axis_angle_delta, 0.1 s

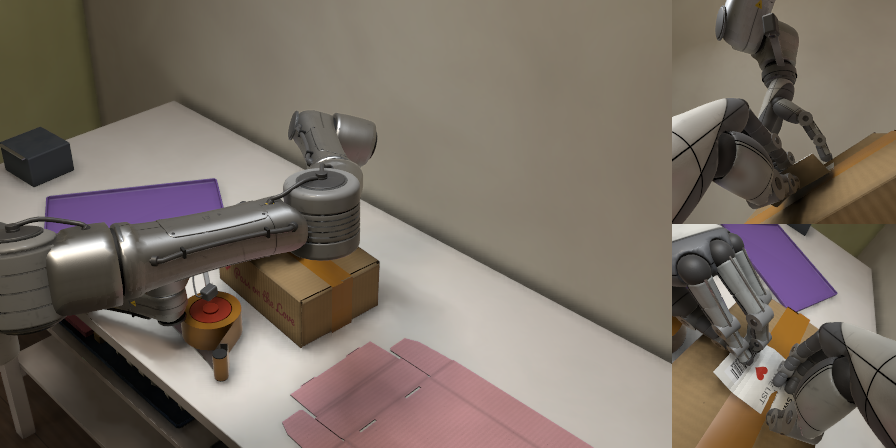R 705 -80 124, -9 -19 -98, 9 98 -20, 25, tips 15 29 134, 25 70 135, 7 71 134, -11 73 132. L 643 -55 139, 80 -8 -59, -59 6 -81, 0, tips 17 -40 134, 25 -53 135, 8 -57 134, -11 -48 129. Base. Camera -232 -1059 1046, 60 59 -55, 71 -71 1

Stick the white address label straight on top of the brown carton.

right position: -0.1 -0.1 -0.3; rotation: -0.89 0.44 0.12 0.4; gripper: 2.8; thumb: 0.0 -0.1 0.0; index: 0.1 0.4 0.2; middle: 0.1 0.2 0.2; ring: 0.0 -0.1 -0.1
left position: 0.0 0.0 0.0; rotation: 0.98 -0.18 0.07 0.1; gripper: 0.4; thumb: 0.0 0.3 -0.1; index: 0.1 -0.9 0.1; middle: 0.0 -0.5 0.0; ring: 0.0 -0.7 0.1
base: 0.0 0.0 0.0
